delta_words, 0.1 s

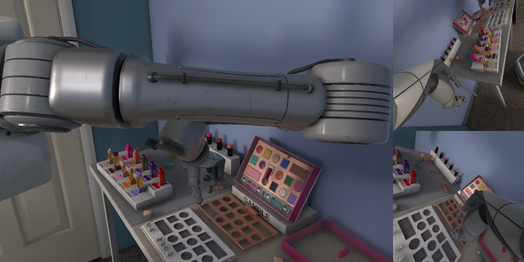R 6 484 740, -1 100 0, 53 0 85, 20, tips 14 25 134, 16 76 135, 7 47 80, -11 44 71. L -410 452 1264, 0 100 0, -98 0 20, 14, tips 15 -29 135, 17 -73 135, 7 -47 80, -11 -43 71. Camera 614, -1 39 92, 100 3 0

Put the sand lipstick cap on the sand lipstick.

R right 48 down 5 near 45 cw 11 tipright 1 close 1t500501500i500499500m500499500r500500500 L right 0 tipaway 0t500500500i499500499m500500500r500500500
